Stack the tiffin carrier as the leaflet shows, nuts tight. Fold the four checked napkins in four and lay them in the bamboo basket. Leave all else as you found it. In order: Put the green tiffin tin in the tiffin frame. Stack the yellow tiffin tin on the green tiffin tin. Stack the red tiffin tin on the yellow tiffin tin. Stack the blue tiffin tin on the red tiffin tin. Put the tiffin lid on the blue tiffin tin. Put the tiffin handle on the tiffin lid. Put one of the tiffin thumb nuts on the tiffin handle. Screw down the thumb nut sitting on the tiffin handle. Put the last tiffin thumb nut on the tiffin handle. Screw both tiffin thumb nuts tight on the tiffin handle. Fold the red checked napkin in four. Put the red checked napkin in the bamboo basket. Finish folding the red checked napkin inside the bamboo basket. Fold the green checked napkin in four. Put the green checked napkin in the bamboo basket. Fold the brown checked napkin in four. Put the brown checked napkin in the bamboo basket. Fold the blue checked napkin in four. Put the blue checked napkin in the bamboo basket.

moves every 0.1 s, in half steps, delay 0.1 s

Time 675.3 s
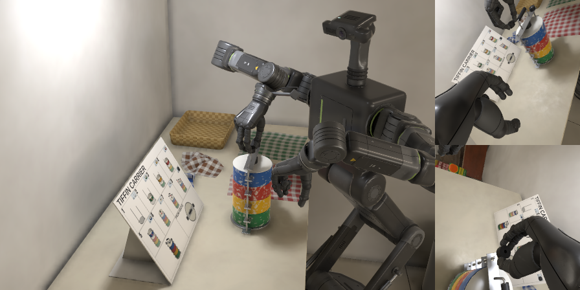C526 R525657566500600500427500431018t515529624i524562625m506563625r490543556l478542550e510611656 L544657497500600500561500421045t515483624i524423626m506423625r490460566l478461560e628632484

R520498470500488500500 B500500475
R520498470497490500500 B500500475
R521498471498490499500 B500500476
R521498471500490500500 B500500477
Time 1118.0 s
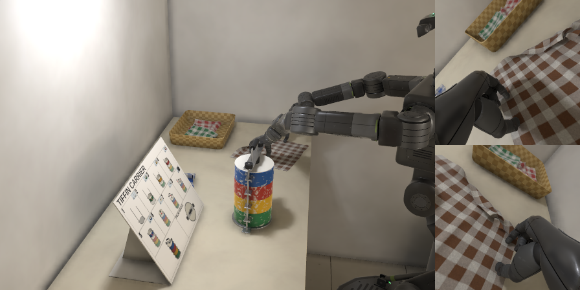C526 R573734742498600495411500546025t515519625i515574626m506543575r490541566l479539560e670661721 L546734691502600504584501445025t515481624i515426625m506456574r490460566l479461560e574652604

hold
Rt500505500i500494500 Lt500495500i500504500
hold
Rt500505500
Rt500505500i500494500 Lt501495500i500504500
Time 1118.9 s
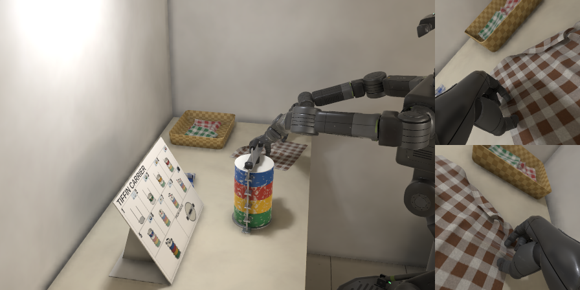C526 R573734742498600495411500546012t515528624i515566625m506543574r490541566l479539560e670661721 L546734691502600504584500445016t515476624i515432625m506456574r490460566l479461560e574652604

R503502497t501509498m500500497l501501497 Lt501494499i501505499m500500499r500500499l500500499
Rm500500497r500500497 Lt501490498i502509498m500500497r500500497l501500497
Rt500500501i499500500m500500497r500500497l501500498 Lt501490498i501509498
Rt499498501i499503501m500500497l500500498 Lt501493498i501507498m500500497r500500497
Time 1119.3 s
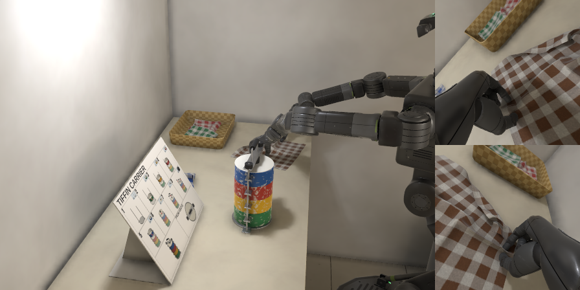C526 R574734741498600495411501546000t516537622i517555623m506543570r490541562l479540556e670661721 L546734691502600504584501445006t516469623i516439624m506456572r490460565l479461558e574652604

Rt499497501m500500497r500500497l500500498 Lt500496499i500504499m500500497r500500497l501500497
Rt499496501i499503501r499501498 Lm500500497
Ri499503501m500501500r499501500l500501500 Lm500500497r500500497
Rt500496501m500500502r500500502l500500501 Lt500501501i500499501m500500497r500500497l500500498
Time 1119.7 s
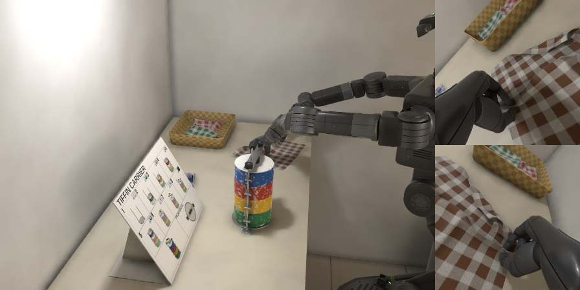C526 R573734741498600495411501546000t515535623i516557624m506544567r490541559l479540554e670661721 L546734691502600504584501445000t516464622i517444623m506456568r491460561l480461555e574652604

Ri500503501m500500503r500500503l500500502 Lt499502501i499497501m500500497l500499498
Rt500497501m500500503l500499502 Lt499503502i499496502m500499499r499499499l500499499
Ri500503501m500500503r500500502l500500502 Lm500500501l500499501
Rr500500502 Lt500504501m500500503r499499502
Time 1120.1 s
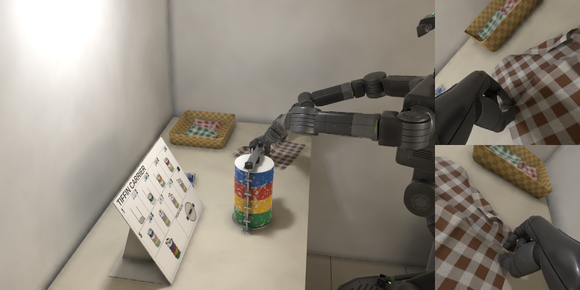C526 R573734741498600495411501546003t515533623i516559624m506544570r490541562l478540556e670661721 L546734691502600504584501445000t516464623i516442624m507456566r490460559l479460553e574652604

Rt500498501i499502501l501500501 Lt500502501m500500503l500500502
Rm500500501 Lm500500502r500500502
Rl501499501 Lt500503501i500498501m500500502r500500502l500500502
Rr500499501 Lt499509501i499492501m500500502r500500502l500501502
Rt500499500l500500501 Lt499515501i499486501m500499503r500500504l500501504
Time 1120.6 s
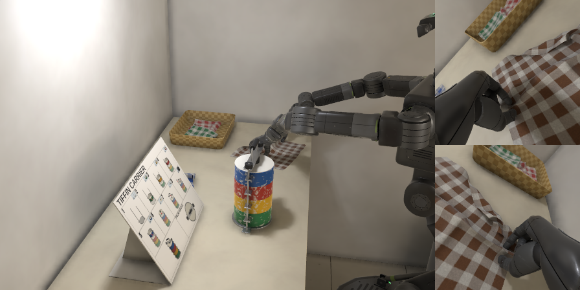C526 R573734741498600495411501546004t515532624i516560625m507544572r490541564l479539558e670661721 L546734691502600505584501445002t515466624i516441625m507456569r490459562l478460556e574652604

Rm500500501 Lt500515500i499485500m500500502r500501503l501501503
Lt500513500i499487500m500500502r500500502
Lt501511500i500490500m500500502r500500501
L503502497t500510501i500492500m500500502
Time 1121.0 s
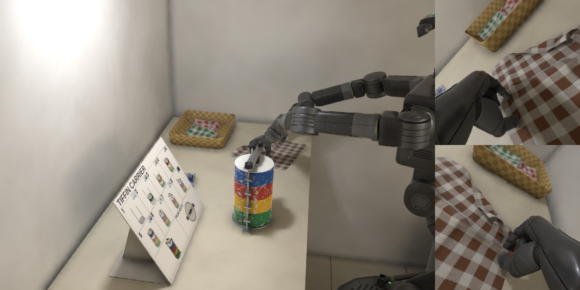C526 R573734741498600495411501546005t515532624i516560625m507543573r490540565l479539559e670661721 L546734691502600505584501445022t515478624i515427625m507456572r490460565l479461559e574652604

Lt500509501
hold
Lt500499500i500501500
Lt500491499i500507500m500500499r500500499l500500499
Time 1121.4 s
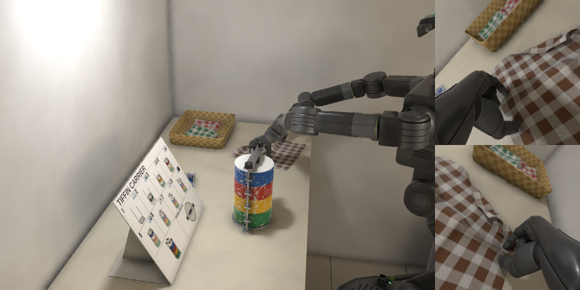C526 R573734741498600495411500546005t515532624i516560625m507544573r490540565l479539559e670661721 L546734691502600504584501445032t515485624i515420625m507456574r490460566l479461559e574652604

Lt501486498i501511499m500500497r500500497l500500497
Li501510499l501500497
Lt501491499i501507499m500500497r500500497
Lt500497500i500503500m500500497r500500497l501499497
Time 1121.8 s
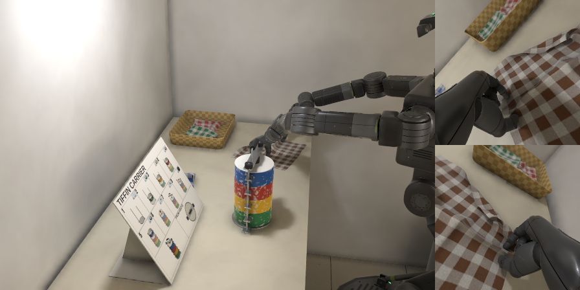C526 R573734741498600495411500546005t515532624i516560625m507544573r490540565l479539559e670661721 L546734691502600504584501445015t516473623i516430624m507456571r490460563l479461557e574652604

Lt499500501i499500501m500500497
Lm500500497r500499497
Lt499502501i499498501r500499499l500499500
L500502497500500497500t500501501i500499500m500500501r500499501l500500501
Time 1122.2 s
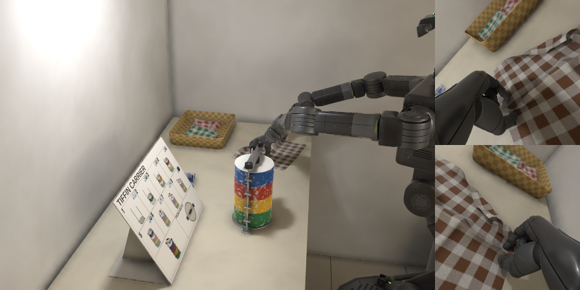C526 R573734741498600495411500546005t515532624i516560625m507544573r490540565l479539559e670661721 L546734691502600505584501445012t515471623i515432625m507456567r490459560l479460554e574652604

L500504497498500496500m500500502r500500502l500500502
Lm500500503r500500502l500501502
L501504498m500500503r500500502l500500502
Lr500500502
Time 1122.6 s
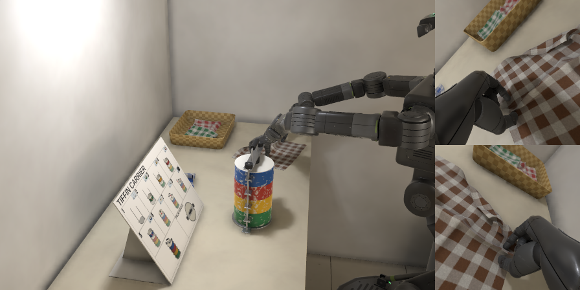C526 R573734741498600495411500546005t515532624i516560625m507544573r490540565l479539559e670661721 L546734691504600504584499445013t516472624i516432625m507456570r490459562l479460556e574652604

Ll500500502
Li500498501m499500501
Lt500497499i500503500
Lt500492498i500507499m500500498r500500498l500500498
Li500508498m500500497r500500497l501499498
Lt500493499i501507499l501499498
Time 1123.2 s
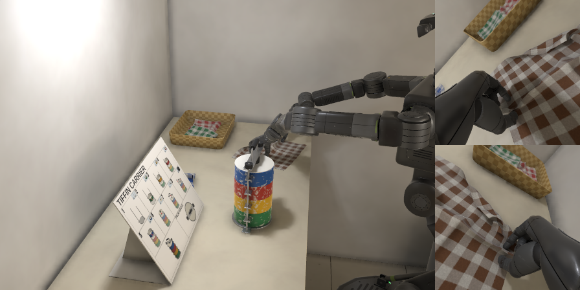C526 R573734741498600495411500546005t515532624i516560625m507544573r490540565l479539559e670661721 L546734691503600504584499445004t516466622i516437624m506456570r490459562l478460557e574652604

Lm500500497r500500497l501499498
Lt500497500i500503500m500500497l500500498
Lt500497500i500503500m500500497r500500497l500500498
Lt500499500i499500500m500500497l500500498
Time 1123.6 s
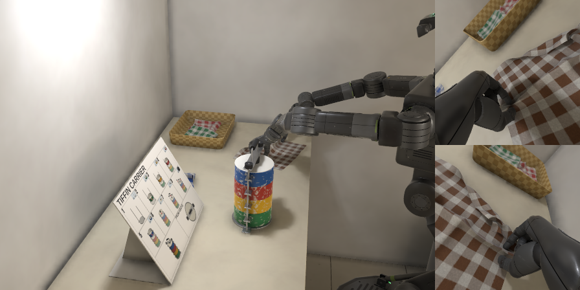C526 R573734741498600495411500546005t515532624i516560625m507544573r490540565l479539559e670661721 L546734691503600504584499445000t516462622i516441623m506456566r490459560l479460554e574653604

Lt500501501i500498501m500499498r499499498l500499498
Lt499503501m500499500r499499500
Li500497501m500500502l500500501
L501498498t500505501i499495501r500500502
L501496498t500511502i499491502m500499504l501502503
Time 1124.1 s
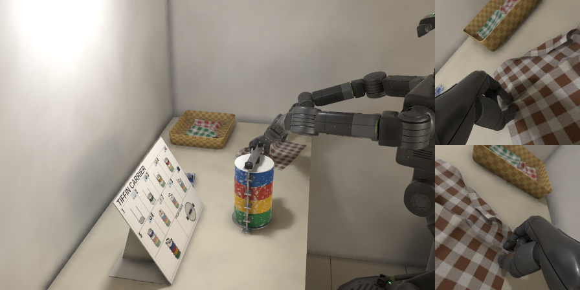C526 R573734741498600495411500546005t515532624i516560625m507544573r490540565l479539559e670661721 L546734691504600504584499445000t515463623i516440624m506456566r490459559l478459553e574652604

L500490497t500516502i499487502m500500504r500501506l500501502
L500486497t499515501i499488501l501502504
L498482499i499491500m500500502
L497482503t500505500i500497500m500500502r500500502l501501503
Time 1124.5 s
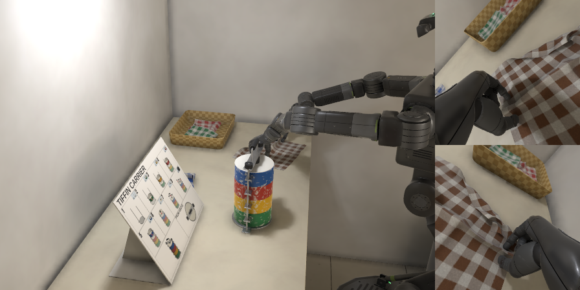C526 R573734741498600495411501546005t515532624i516560625m507544573r490540565l479539559e670661721 L546732691504600504584499445023t515479625i515426625m506456570r490460564l479461557e573651603

L496486502m500501505r500500502
Lm500501504
Ll500499501
hold
L501498498502500501500
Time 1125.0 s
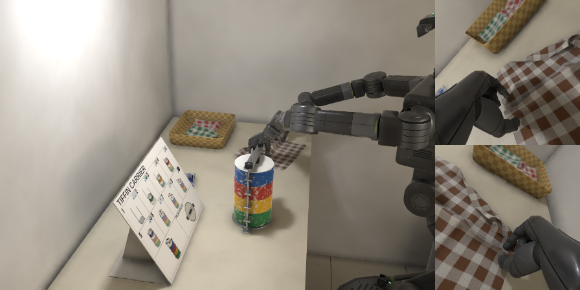C526 R573734741498600495411501546005t515532624i516560625m507544573r490540565l479539559e670661721 L545731692504600504584499445025t515481625i515426626m506457574r490460566l479461559e573651603

hold
hold
L501500498500498500500t500498500i500502500
L501502498t500494500i500506500
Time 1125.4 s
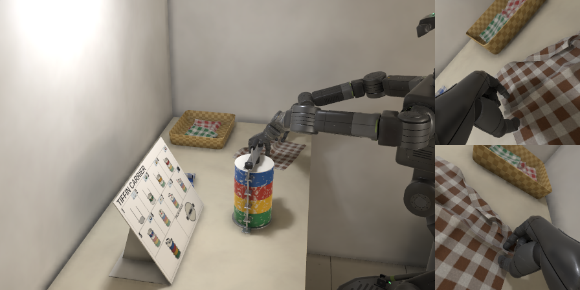C526 R573734741498600495411501546005t515532624i516560625m507544573r490540565l479539559e670661721 L545731692503600504584500445025t515481625i515426626m506457574r490460566l479461559e573651603

L501504498500498500500
L501506498500498500500t500495500i500505500
L501508498t500496499i500504499r500500499
L503508497t500492498i500508498m500500498r500500497l500500498
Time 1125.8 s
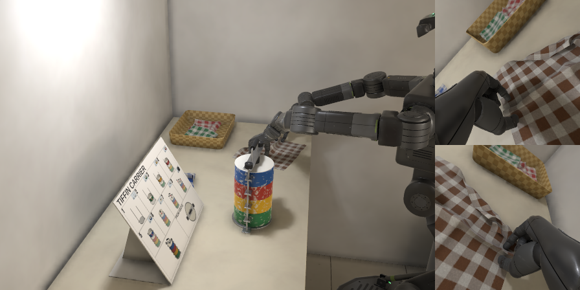C526 R573734741498600495411501546005t515532624i516560625m507544573r490540565l479539559e670661721 L545732692503600504585499447015t515475625i515432626m506457574r490460566l479461559e574652604

L501508498t500499500i500501500m500500501r500501500l500501500
L501508498m500500501r500500501l500500501
L501506498e504500508
Li499498500
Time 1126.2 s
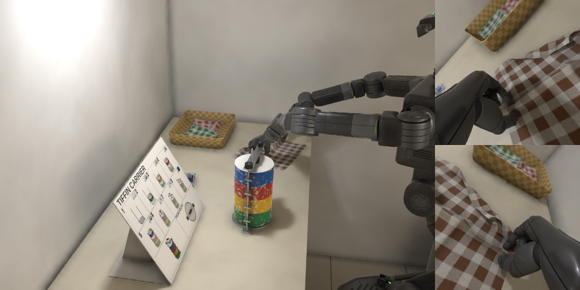C526 R573734741498600495411500546005t515532624i516560625m507544573r490540565l479539559e670661721 L545734692503600504585500447012t515473624i516434625m507457574r490460566l478461560e574652604

hold
Li499498500
hold
Lt500502500
Li500498500
Rt500504499i500497499 Lt500496500i500503500
Rt501512497i502490497m500500498r500501498l500500498
Rt502519494i503483494m500500497r500500497
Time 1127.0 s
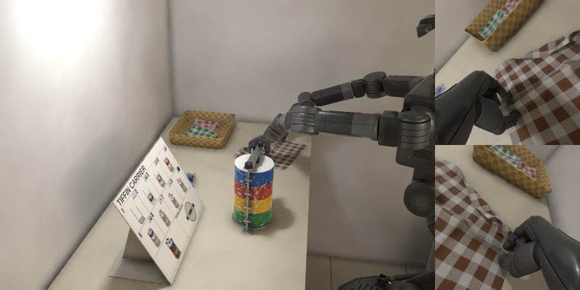C526 R574734741498600495411501546000t515535623i516557624m507544573r490540564l479539558e670661721 L545734692503600504585500447010t515471624i515435625m507457575r490460566l478461560e574652605

Rt502517494i503484494m500500497l501500497 Lt500496500i500504500
Rm500500497r500500497 Lt500496500
Rt501515495i502486494m500500497r500500497l501501498 Lt500496500i501504500
Rm500500497l500501498 Lt500496500i501504500
